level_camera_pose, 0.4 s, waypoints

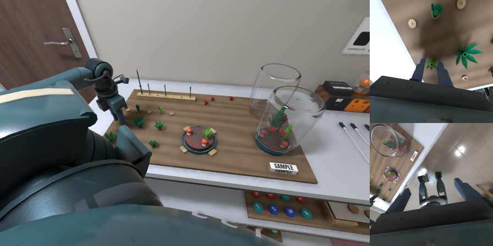R 334 23 116, 0 100 0, 68 0 -73, 110. L -260 432 464, 1 100 1, 77 0 -64, 31. Base. Head 47 44. Camera 1297, 0 70 72, 100 0 0
R583506279500600500568500427110 L435608366501600501577500436031 B500500500 E500500

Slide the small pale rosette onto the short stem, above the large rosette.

L439600365501600501577499436027
